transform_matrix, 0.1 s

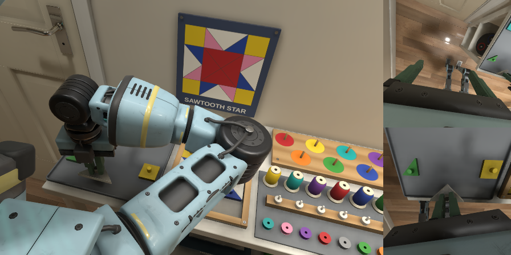R 367 -136 63, -1 1 -100, 17 -99 -2, 10. L 421 223 241, 0 0 -100, 0 -100 0, 110. Camera 29 -382 579, 71 6 -70, 14 -99 6
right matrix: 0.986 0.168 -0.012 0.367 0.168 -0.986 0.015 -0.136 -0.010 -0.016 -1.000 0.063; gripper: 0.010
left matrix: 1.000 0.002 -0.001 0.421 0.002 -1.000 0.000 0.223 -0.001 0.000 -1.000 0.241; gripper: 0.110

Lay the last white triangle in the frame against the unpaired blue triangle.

right matrix: 0.986 0.167 -0.012 0.365 0.167 -0.986 0.015 -0.180 -0.009 -0.017 -1.000 0.068; gripper: 0.000
left matrix: 1.000 0.000 -0.001 0.421 0.000 -1.000 0.000 0.223 -0.001 0.000 -1.000 0.241
